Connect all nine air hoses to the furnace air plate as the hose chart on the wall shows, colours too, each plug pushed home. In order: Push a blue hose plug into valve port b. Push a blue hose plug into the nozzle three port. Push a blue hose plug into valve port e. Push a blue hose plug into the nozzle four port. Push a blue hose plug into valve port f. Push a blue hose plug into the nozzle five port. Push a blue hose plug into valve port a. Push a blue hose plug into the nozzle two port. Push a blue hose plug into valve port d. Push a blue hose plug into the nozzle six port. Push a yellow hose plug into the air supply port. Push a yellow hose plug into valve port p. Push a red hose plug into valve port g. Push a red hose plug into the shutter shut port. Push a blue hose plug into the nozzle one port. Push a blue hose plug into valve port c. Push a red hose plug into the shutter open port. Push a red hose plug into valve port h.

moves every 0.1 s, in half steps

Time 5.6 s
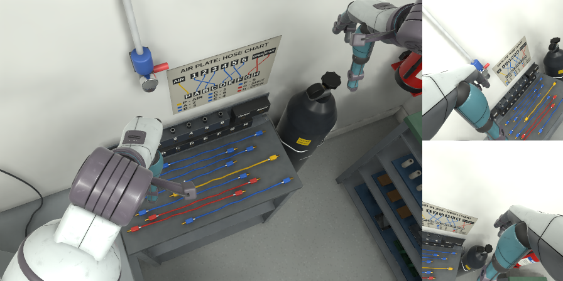C567 R573649363501600500495500600101t521486652i526629653m506587644e671654316 L474668310500600500504500400085t521514652i522371653m509445593e426670197

Rm502452445
Rm502481461
hold
Rm501499495
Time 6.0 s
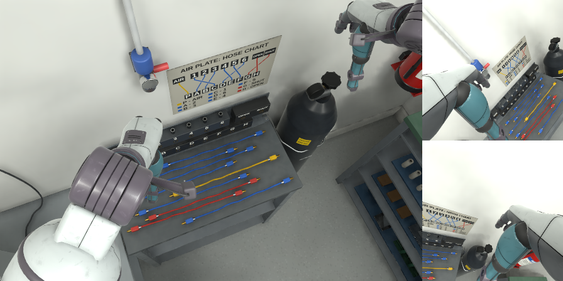C567 R573649363501600500495500600085t521486652i522629653m509554595e671654316 L474668310500600500504500400085t521514652i522371653m509445593e426670197

Rm500500498
hold
hold
R510516496t500501500i499493502e524496495 L509516503t500499500i500507502
R520532491t500504501i499489502e545492491 L516534507t500496501i500511502
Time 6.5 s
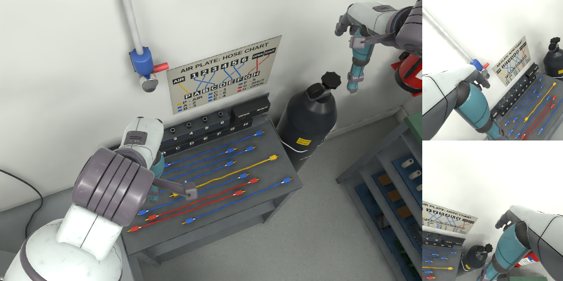C567 R574651362501600500495500600083t522487652i521626654m508555593e672653315 L475670310500600500504500400083t522513652i522374654m509445593e426671198

R525540491t500507501i500486501e554490488 L520544508t500493501i500513501
R525534491t500510501i500488500e548486485 L521538507t500490501i500512500
R517520494t500511501i500489500e531490488 L513524504t500489501i500510500e500518506
Rt500511500i500490500 Lt500489500i500510500e500510506
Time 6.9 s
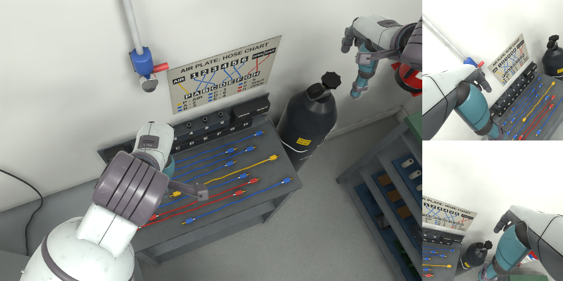C567 R578657361501600500495500600063t522499653i521610654m508555593e682651313 L478677312500600500504500400063t522501653i522390655m509445593e426677199

Rt500511500i500489500 Lt500489500i500511500
Rt500511500i500489500 Lt500489500i500511500
Rt500511500i500489500 Lt500489500i500511500
Rt500511500i501489500 Lt500489500i500511500
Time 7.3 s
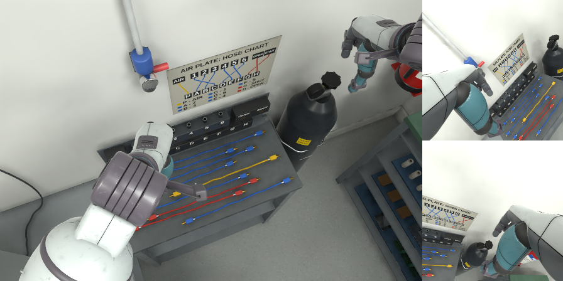C567 R578657361501600500495500600043t522512653i521596654m508555593e682652313 L478677312500600500504500400043t522488653i522404655m509445593e426677200

Rt500510500i501489500 Lt500490500i501511500
Rt500510500i501489500 Lt500490500i501511500
Rt500510500i501489501 Lt500490500i501511500
Rt500510500i501490501 Lt500490500i501510500
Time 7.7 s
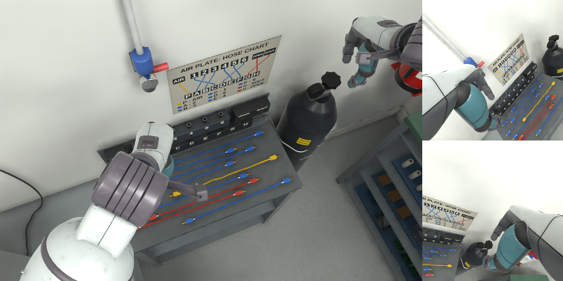C567 R578657361501600500495500600024t522524653i523583655m508555593e682652313 L478677312500600500504500400024t522476653i523417655m509445593e426677200

Rt500510500i501496500 Lt499490500i500505500
Rt500511500i501496500 Lt500489500i501504500
Rt500500499i500497499 Lt500496500i500501500
Rt500508498i501488497m500500498 Lt501492498i502512498m500500498
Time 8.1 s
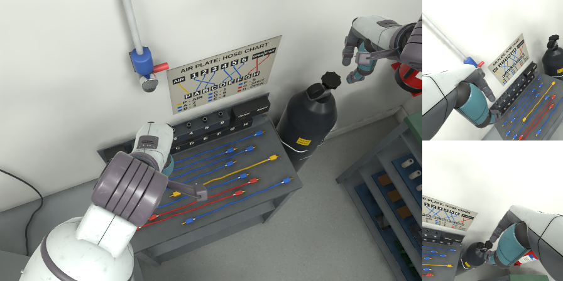C567 R578657361501600500495500600013t522533653i524577655m508555593e682652313 L478677312500600500504500400012t521466653i524422655m509445593e426677200

Rt500501500i500499500m500499500 Lt500499500i500501500m499500500
Rt500503501m500499500 L500504503t500496500m500500501
Rt500502501m500500501 L502518510500504503500t500492499i500504499m500500499
Rt500505499i500497499 L503542520501510504500t499500500i499497500m501500500
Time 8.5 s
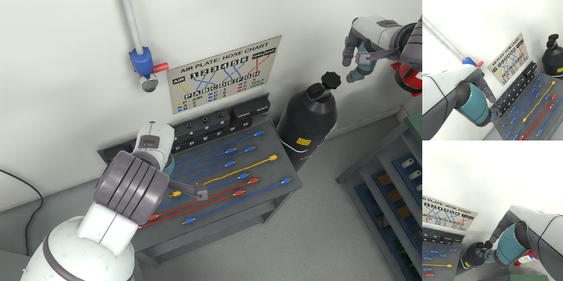C567 R578657361501600500495500600008t522536653i524576655m508554593e682652313 L478679313499600500502500400003t522459653i524427654m509445592e426677200

R501500501t500503500i500501500 L506570531503518508500t499500500
L512598542503524511500i499495501m500500501e504560518
L519618549504532515500e507568521
L530638552507538518500e512584522
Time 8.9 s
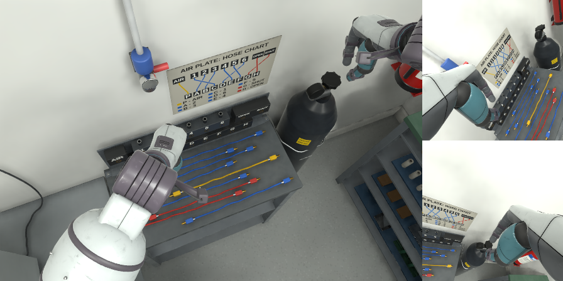C567 R578657361501600500495500600006t522539653i524577655m508554593e682651313 L481701322490599503482501402007t521462653i523423655m509445593e427688203

L544656549509542520500e516598521
L561662546512548522500e523604522
L578666537513552524500e527606518
L592662528517554522500t501500500e531604514
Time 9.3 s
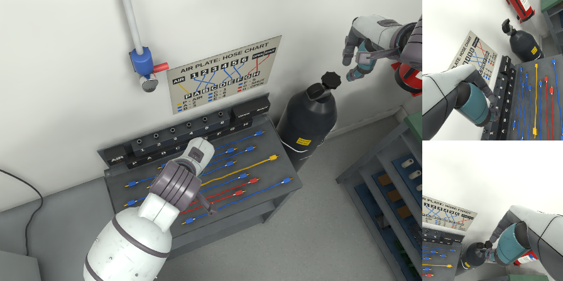C567 R578657361501600500495500600006t522539653i524577655m508554593e682651313 L494734331477596516449503414007t521462653i523423655m509445593e431708208

L605654516519554521500e535604507
L613640507520554520500
L617618500521552518500
L616602490521546515500
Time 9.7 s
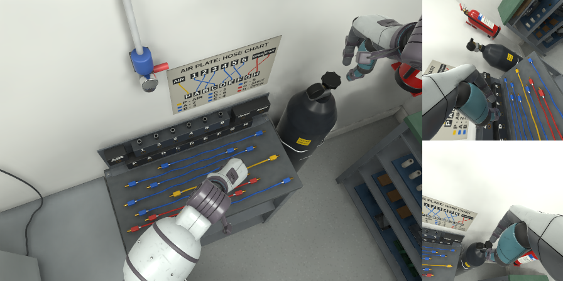C567 R578657361501600500495500600006t522539653i524577655m508554593e682651313 L517762333474589539421503439007t522461653i523423655m509445593e439728211

L604582484521540512500
L589560486520534508500
L569542486514526505500e524542493
L547526489509516503500
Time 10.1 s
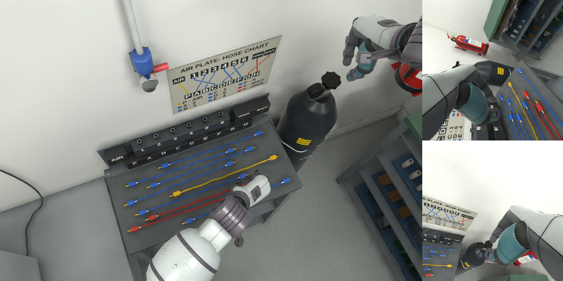C567 R578657361501600500495500600006t522539653i524577655m508554593e682652313 L534773331479581554409504458007t522461653i523423655m509445593e445740210

L521510495
L506504500501502499500
L500502500
hold
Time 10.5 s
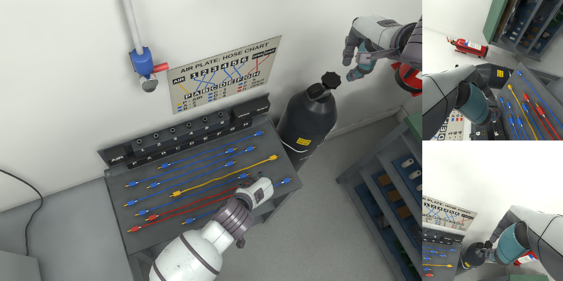C567 R578657361501600500495500600006t522539653i524577655m508554593e682652313 L536774331480581555409505460007t522461653i523423655m509445593e446742210

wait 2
R501504501
R504510504
R507518507500498500500
R510524510
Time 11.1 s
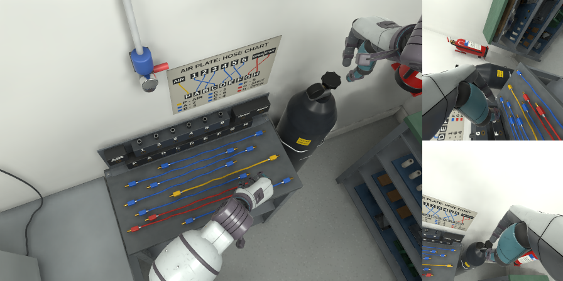C567 R579659362501600500495500600006t522539653i524577655m508554593e683653313 L536774331480581555409505460007t522461653i523423655m509445593e446742210

R511532511501496499500e511532503
R514538514501496499500e514540503
R517546514501496499500e518546501
R523550517503496497500e523548500
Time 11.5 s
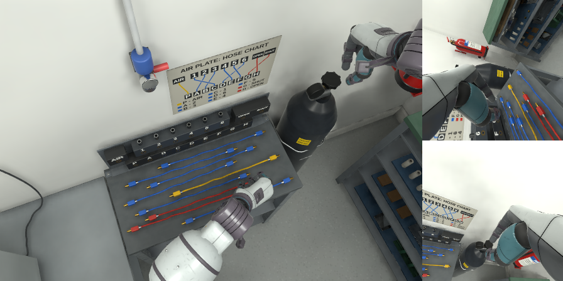C567 R582667365501600501492499600006t522539653i524577655m508554593e686661313 L536774331480581555409505460007t522461653i523423655m509445593e446742210

R526558517503494497500e524554498
R527564515503492497500e525560497
R530568515503494497500e528564494
R531574514504494496500e530568490
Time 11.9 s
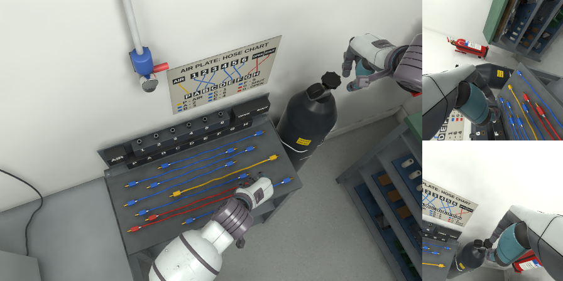C567 R588680368504600503488497599006t522539653i524577655m508554593e691673312 L536774331480581555409505460007t522461653i523423655m509445593e446742210

R533580512504492496500e531572488
R537582511503492494500e534574483
R540590508503492494500e535578481
R541586504506492494500e536576474
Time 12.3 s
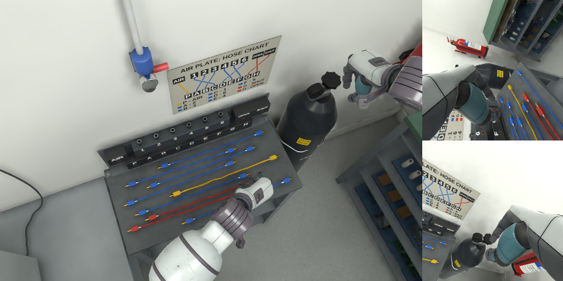C567 R595697370507600506482495598006t522539653i524577655m508554593e698688309 L536774331480581555409505460007t522461653i523423655m509445593e446742210

R542592499506492491500e538580470
R545590497506492491500e539578466 L500498500
R544594492504490490500e539578460
R547594489506490489500e539578457
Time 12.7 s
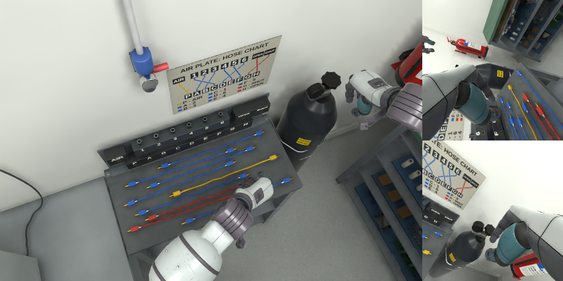C567 R605717370512599510475493597006t522539653i524577655m508554593e706705302 L536774330480581555409505460007t522461653i523423655m509445593e446742209

R546588484507490490500e540572453
R546592478506492489500e542572449
R549584475506492489500e539566446
R546580473507490487500e539560443
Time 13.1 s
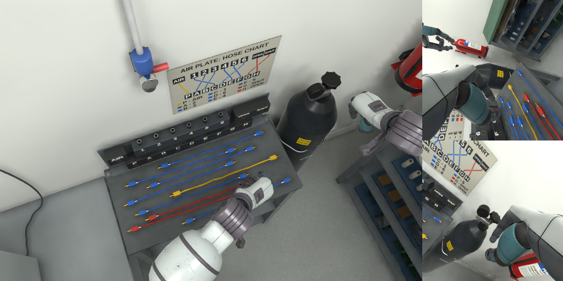C567 R615734366519597516468491594006t522539653i524577655m508554593e715720291 L536774331480581555409505460007t522461653i523423655m509445593e446742210

R546582467505490486500e539560440
R545576465505490486500e537554439
R543570464505490486500e536548437
R542566463505490486500e535542439
